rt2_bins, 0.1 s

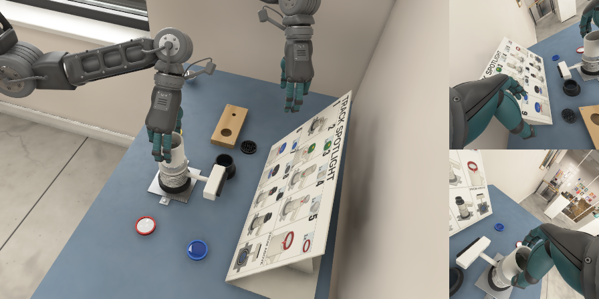R 514 -124 155, 1 0 -100, 31 -95 0, 69, tips 15 4 124, 24 88 125, 6 88 125, -10 40 65. L 679 137 202, -2 3 -100, -62 79 4, 71, tips 15 -4 125, 23 -90 126, 6 -90 126, -10 -40 66. Base. Camera 893 -536 788, -32 56 -76, 84 54 4

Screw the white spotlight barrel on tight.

0 128 128 128 128 128 169 74 128 128 128 128 128 128 128 128 128 128 128 128 128 128 128 128 128 128 67 128 128 128 128 128 128 128 128 128 128 128 128 128 128 128
